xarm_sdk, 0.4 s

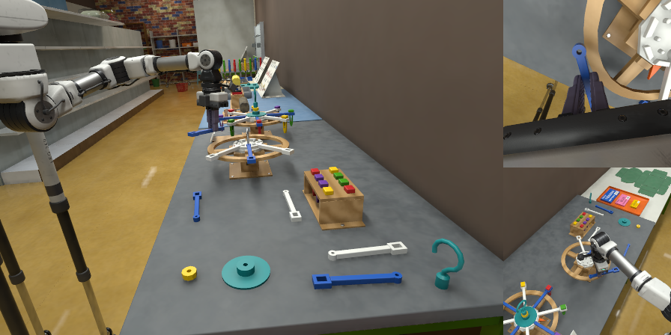R 694 248 140, -5 -5 -100, 78 -62 -1, 11. Base. Camera 896 -827 402, -7 93 -36, 100 5 -6
arm.set_servo_cartesian([693.6, 248.2, 139.9, -179.5, 4.3, 51.6])
arm.set_gripper_position(84)
base.move(0.0, 0.0, 0.0)

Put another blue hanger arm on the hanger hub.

arm.set_servo_cartesian([740.9, 180.3, 138.3, -179.6, 8.0, 12.5])
arm.set_gripper_position(0)
